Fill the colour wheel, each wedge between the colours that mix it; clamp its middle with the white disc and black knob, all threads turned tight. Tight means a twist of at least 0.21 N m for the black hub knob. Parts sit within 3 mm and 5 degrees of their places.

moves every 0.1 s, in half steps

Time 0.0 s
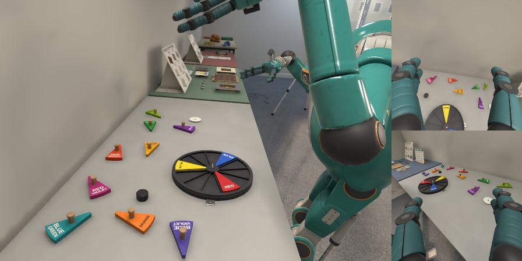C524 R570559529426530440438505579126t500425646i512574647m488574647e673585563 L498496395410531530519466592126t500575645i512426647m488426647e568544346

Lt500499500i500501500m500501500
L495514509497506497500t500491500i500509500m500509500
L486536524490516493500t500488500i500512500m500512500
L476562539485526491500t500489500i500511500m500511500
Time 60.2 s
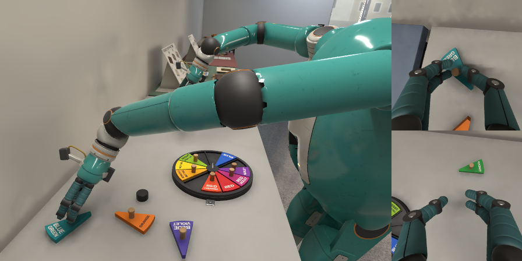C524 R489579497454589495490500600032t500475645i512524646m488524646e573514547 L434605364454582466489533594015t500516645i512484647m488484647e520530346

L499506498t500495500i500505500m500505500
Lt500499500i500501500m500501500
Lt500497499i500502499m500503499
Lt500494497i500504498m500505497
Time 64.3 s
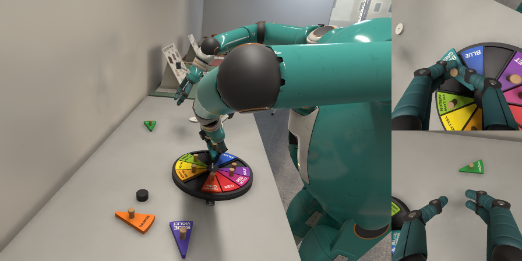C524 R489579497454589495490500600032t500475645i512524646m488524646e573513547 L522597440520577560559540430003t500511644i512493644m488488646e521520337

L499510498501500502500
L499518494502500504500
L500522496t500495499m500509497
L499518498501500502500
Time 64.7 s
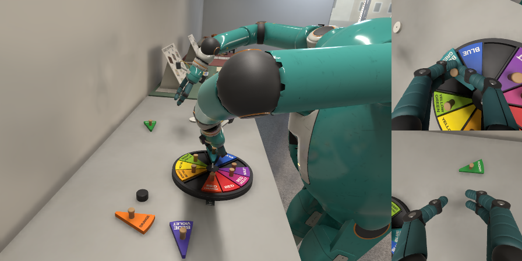C524 R489579497454589495490500600032t500475645i512524646m488524646e573514547 L522601439518577561559541430003t500511645i512493644m488488646e521521337

L499514498
L498510496
L498506496498500501500e498492505
L498504496496500500500i500501500
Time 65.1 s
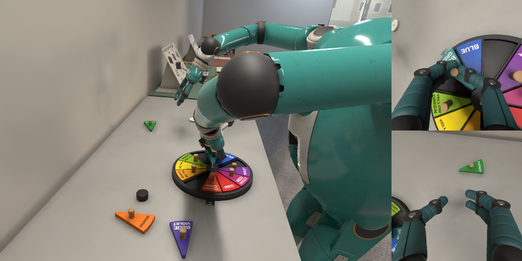C524 R489579497454589495490500600032t500475645i512524646m488524646e573514547 L522603438518578560558541430003t500511645i512493644m488488646e521522337

L500506500489500500500t500495498
L502508504486500502500m500508497
L502508504489500500500t500497499i500499500m500507497
L501508502496500500500
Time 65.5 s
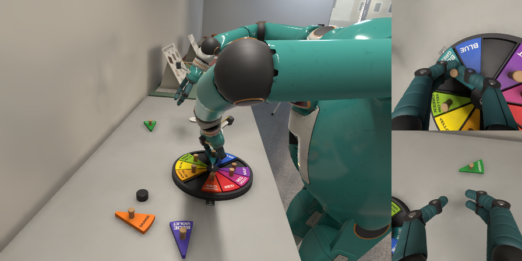C524 R489579497454589495490500600032t500475645i512524646m488524646e573513547 L522603438518582555558536427002t500510644i512494644m488487646e520518342

Lt500498500
Lm500509496
L500506500498500501500t500496499i500501500m500511496
L502502499497502503500i500502500
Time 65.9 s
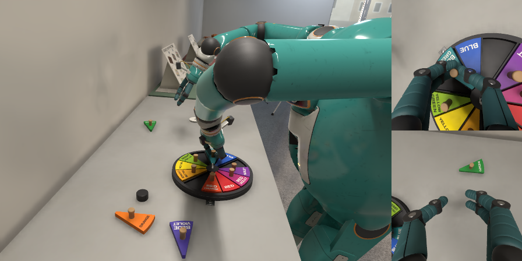C524 R489579497454589495490500600032t500475645i512524646m488524646e573514547 L522603438517582554558536427002t500510645i512493645m488487646e520518342

L501500497495504504500
L503504501491504504500m500509497
L502508504486502504500t500497499i500499500
L500504504490500502500t500497499m500508497
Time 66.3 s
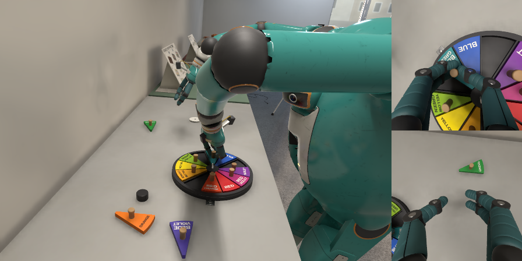C524 R489579497454589495490500600032t500475645i512524646m488524646e573514547 L522604439516586548555532423002t500510645i512494645m488487647e519515346

L500504500496500500500t500498499
Li500498501m500507498
hold
L500504500t500499500i500499500m500506498
Li500501499m500502499
Lt500501500i500500499m500499500
Lt500502500i500498500m500498500
Lt500504500i500496500m500497499
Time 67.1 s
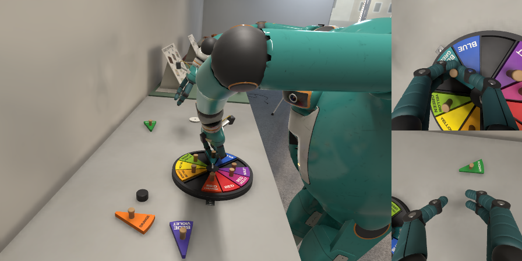C524 R489579497454589495490500600032t500475645i512524646m488524646e573514547 L522604439516587547555531423004t500510644i512493644m488485647e519514347

Lt500506501i500495501m500496500
Lt500516501i500487501m500489499
Lt500519501i500487501m500492500
Lt500520502i500489501
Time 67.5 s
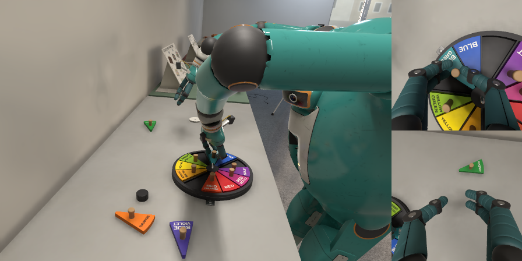C524 R489579497454589495490500600032t500475645i512524646m488524646e573514547 L522604439516587547555532423015t500515643i512485645m488479646e519514348

Lt500516502i500494501
L503502497t500513503
L505482496
L504458494499496498500t500513503
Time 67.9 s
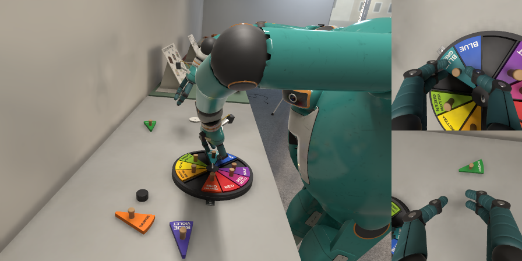C524 R489579497454589495490500600032t500475645i512524646m488524646e573514547 L522602439516587547555531423034t500528645i512477646m488476646e519513347

L497430493500478500500t500503501
L489420485498460501500t500495500e516398491
L480444474498448501500t500492499e521390502
R500502500 L472474462497444499500e520418500
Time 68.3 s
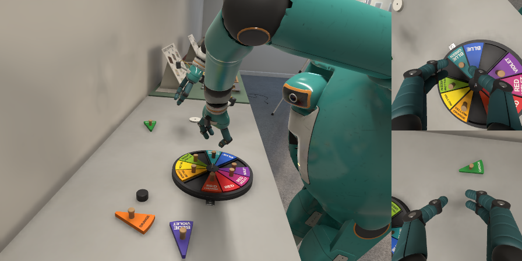C524 R489579497454589495490500600032t500475645i512524646m488524646e573513547 L520589436506587549570532436037t500530646i512477646m488476646e522494345

L472490456498442496500e511472471
L467492449499434498500t500498500e506528434
L456498441497422499500e505558421
L449498435498414501500
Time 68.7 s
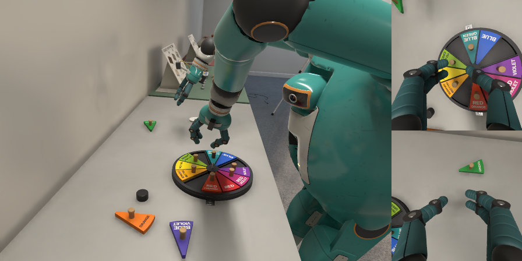C524 R489579497454589495490500600032t500475645i512524646m488524646e573514547 L511586424481588544594530481032t500525645i512477646m488476646e524496334

L447500434498410501500
L447502434499408498500
L446502432499408498500
L445500430497408499500e495510504
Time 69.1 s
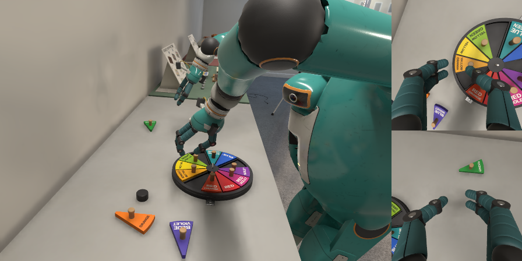C524 R489579497454589495490500600032t500475645i512524646m488524646e573514547 L499586409458588523585529544031t500525645i512477646m488476646e525503328

L446502432497406499500e493504514
L445500435498406501500e493506518
L443498436500408500500e495508518
L444502433499408498500e493512518
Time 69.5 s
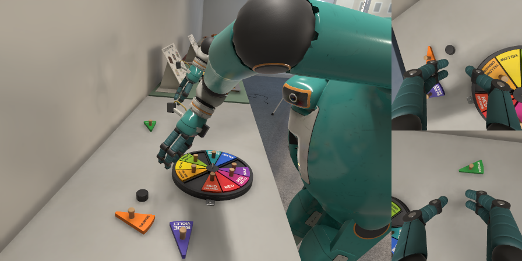C524 R489579497454589495490500600032t500475645i512524646m488524646e573513547 L487586393454589491537528589031t500525645i512477646m488476646e524504331

L443502431499408498500e489514520
L441502432500410500500
L440502433498410501500
L443508436498410501500
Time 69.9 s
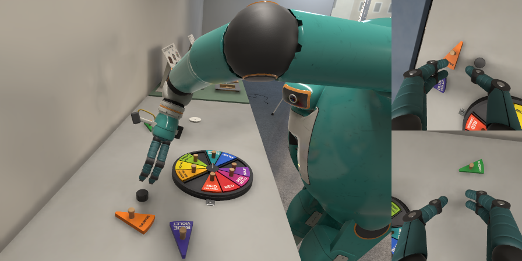C524 R489579497454589495490500600032t500475645i512524646m488524646e573514547 L476587379468589468481527594031t500525645i512477646m488476646e522508335

L448524442501412502500
L462538460501430502500
L480540480498452501500
L495530493498474501500
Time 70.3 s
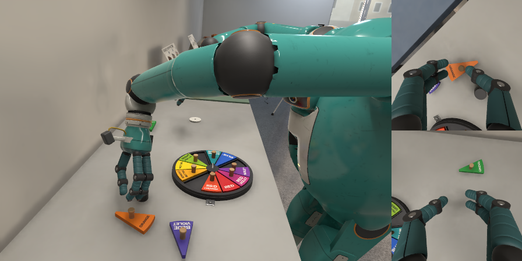C524 R489579497454589495490500600032t500475645i512524646m488524646e573514547 L467593369491589456432527568031t500525645i512477646m488476646e520517343

L500514500
hold
hold
L500504500
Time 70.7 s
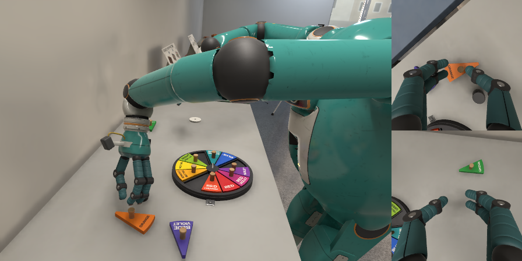C524 R489579497454589495490500600032t500475645i512524646m488524646e573514547 L467595368494589455427527563031t500525645i512477646m488476646e520518344

L498516501t500495500i500504500m500504500
L496530502
L496538502i500505500m500504500
L498540501501500502500t500495500i500505500m500504500
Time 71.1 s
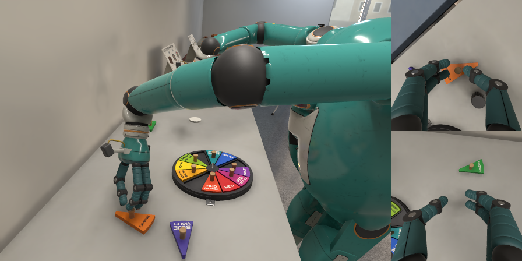C524 R489579497454589495490500600032t500475645i512524646m488524646e573514547 L467600368494589455427527563025t500521645i512480646m488479646e519521345

L500534500t500496500i500505500m500504500
L500526500t500496500i500505500m500504500
L500516500t500496500i500505500m500504500
L500508500t500496500i500505500m500504500
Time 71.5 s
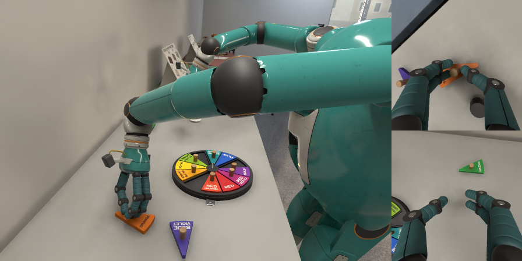C524 R489579497454589495490500600032t500475645i512524646m488524646e573514547 L466606369494589455427526563015t500516645i512485646m488483646e520525346

Lt500496500i500504500m500499500
Lt500501500i500501500m500501500
Lt500498499i500502499m500503499
Lt500494498i500505498m500508498
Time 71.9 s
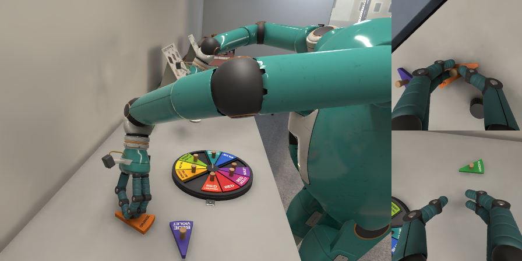C524 R489579497454589495490500600032t500475645i512524646m488524646e573514547 L466607368493589456427526563008t500512644i512489646m488484647e520525346

Li500506498m500508498
Lt500496499i500504499m500506498
Lt500501500i500499500m500503499
Li500498501
hold
Lt500499500
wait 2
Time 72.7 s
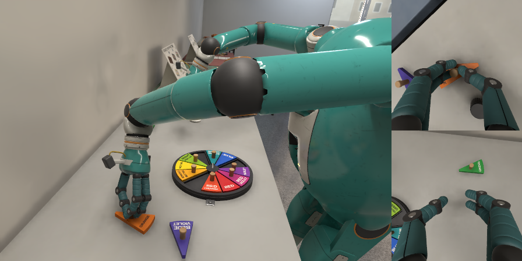C524 R489579497454589495490500600032t500475645i512524646m488524646e573514547 L467607368494589456427526563005t500510644i512492646m488486646e520525346

L500476500
L503450501500506500500
L510426509499534498500
L526424519497564497500
